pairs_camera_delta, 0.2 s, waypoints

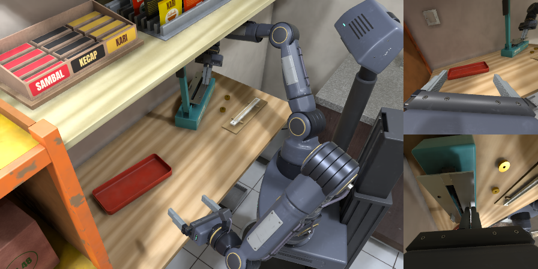R 17 -228 1500, -16 97 18, 96 19 -20, 3. L -36 206 996, -62 -45 65, 77 -20 60, 110. Base. Camera 998, 0 -71 -70

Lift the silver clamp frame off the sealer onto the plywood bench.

R: position x=+10 y=-18 z=-22 rotation rx=-0.1 ry=-0.2 rz=+0.3 grip=-3 | L: position x=+0 y=+0 z=+0 rotation rx=+0.0 ry=+0.0 rz=+0.0 | base forward=+0 left=+0 turn_left=+0.0
